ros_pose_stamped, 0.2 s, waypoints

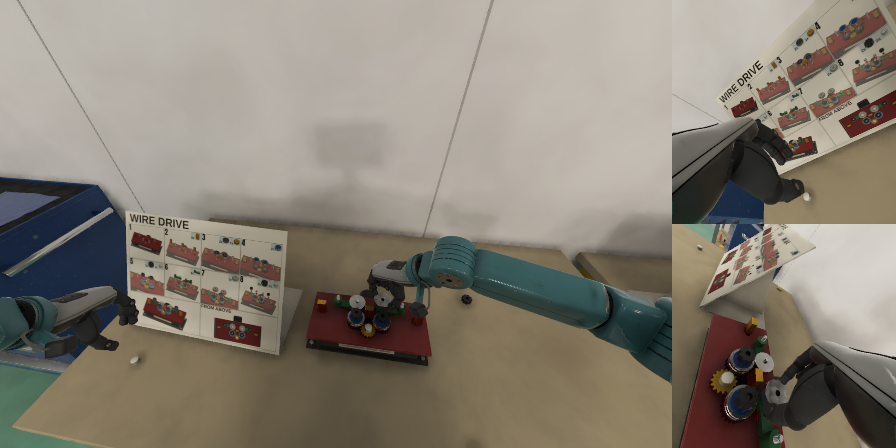R 461 -159 111, 0 0 -100, 81 58 0, 20, tips 16 23 124, 16 71 125, 6 45 63. L 408 371 165, 0 1 -100, -100 0 0, 33, tips 16 -23 125, 24 -70 126, 7 -70 126. Base. Camera 131 -9 599, 79 -9 -61, -11 -99 0
right_pose: {position: {x: 0.4614, y: -0.1588, z: 0.1108}, orientation: {x: -0.458, y: -0.889, z: -0.001, w: 0.000}}
right_gripper: {position: 0.0198}
right_thumb: {thumb_x: 0.0163, thumb_y: 0.0229, thumb_z: 0.1241}
right_index: {index_x: 0.0156, index_y: 0.0706, index_z: 0.1251}
right_middle: {middle_x: 0.0063, middle_y: 0.0448, middle_z: 0.0627}
left_pose: {position: {x: 0.4078, y: 0.3708, z: 0.1648}, orientation: {x: -0.708, y: 0.706, z: 0.003, w: 0.001}}
left_gripper: {position: 0.0326}
left_thumb: {thumb_x: 0.0155, thumb_y: -0.0228, thumb_z: 0.1249}
left_index: {index_x: 0.0240, index_y: -0.0704, index_z: 0.1256}
left_middle: {middle_x: 0.0067, middle_y: -0.0705, middle_z: 0.1257}
base: {forward: 0.0000, left: 0.0000, turn_left: 0.000}

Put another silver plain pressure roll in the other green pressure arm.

right_pose: {position: {x: 0.4615, y: -0.1588, z: 0.1048}, orientation: {x: -0.458, y: -0.889, z: -0.002, w: -0.002}}
right_gripper: {position: 0.0046}
right_thumb: {thumb_x: 0.0166, thumb_y: 0.0411, thumb_z: 0.1199}
right_index: {index_x: 0.0175, index_y: 0.0525, index_z: 0.1207}
right_middle: {middle_x: 0.0063, middle_y: 0.0449, middle_z: 0.0626}
left_gripper: {position: 0.0324}
left_thumb: {thumb_x: 0.0154, thumb_y: -0.0227, thumb_z: 0.1249}
left_index: {index_x: 0.0239, index_y: -0.0699, index_z: 0.1255}
base: {forward: 0.0001, left: 0.0000, turn_left: 0.000}
